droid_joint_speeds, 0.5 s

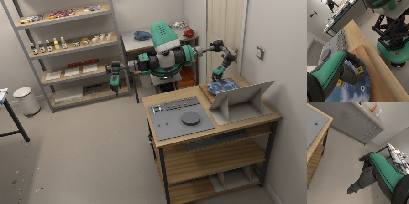R joints 118 106 -70 121 83 -90 32, 400 -475 177, -1 0 -100, 94 -35 0, 70, tips 15 -12 123, 16 102 125, 6 44 74, -10 40 66, -22 39 60. L joints 69 99 -47 108 133 -87 -75, 382 369 78, -1 0 -100, -2 100 0, 26, tips 15 -24 125, 24 -65 126, 6 -64 125, -10 -43 57, -22 -41 51. Torso joints 157. Base. Camera 2097 -416 1246, -80 10 -59, 21 97 -12

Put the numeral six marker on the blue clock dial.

[0.00, 0.00, 0.00, 0.00, 0.00, 0.00, 0.00, 0.27, 0.000, 0.000, 0.000, 0.000, 0.000, 0.000, 0.000, 0.000, 0.000, 0.000, 0.000, 0.000, 0.000, 0.000, 0.000, 0.02, -0.02, 0.04, -0.01, 0.01, -0.05, 0.04, 0.69, 0.000, -0.007, 0.000, 0.000, -0.001, -0.002, 0.000, 0.000, 0.000, 0.000, 0.006, 0.014, 0.002, 0.004, 0.016, 0.000, 0.000, 0.000, 0.000]
